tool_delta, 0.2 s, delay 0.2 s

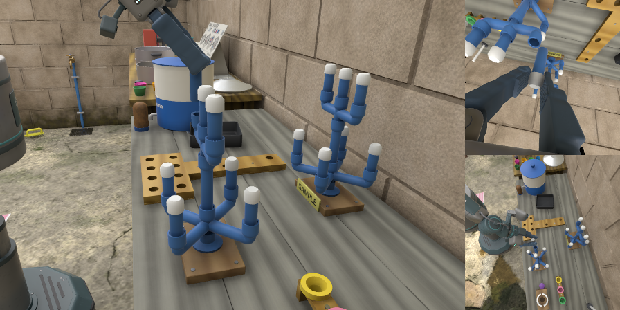R -53 84 578, 65 76 8, -12 0 99, 22. Camera 401, 1 40 92, 100 -2 0

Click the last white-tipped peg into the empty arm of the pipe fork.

R500478507502499502478
